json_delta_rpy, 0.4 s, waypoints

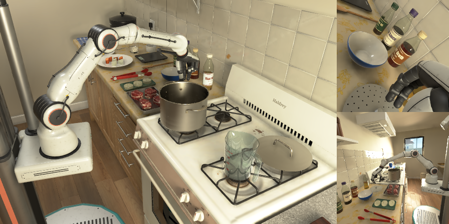R 738 385 97, 6 -5 -100, 58 81 0, 47, tips 21 32 176, 34 100 178, 9 100 178, -14 57 94, -30 55 85. Base. Camera 257 -1072 793, 22 83 -51, 97 -25 0

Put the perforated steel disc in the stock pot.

{"arm": {"position": {"x": 5.9, "y": 4.5, "z": -9.2}, "rotation": {"roll": 0.0, "pitch": -0.1, "yaw": 0.0}, "grip": 0.27, "thumb": {"thumb_x": 0.1, "thumb_y": 8.3, "thumb_z": -1.2}, "index": {"index_x": -0.8, "index_y": -4.2, "index_z": -0.3}, "middle": {"middle_x": 0.0, "middle_y": -4.5, "middle_z": -1.3}, "ring": {"ring_x": 0.0, "ring_y": 0.2, "ring_z": -1.8}, "little": {"little_x": 0.9, "little_y": 1.3, "little_z": -1.5}}, "base": {"forward": 0.1, "left": -0.1, "turn_left": 0.0}}
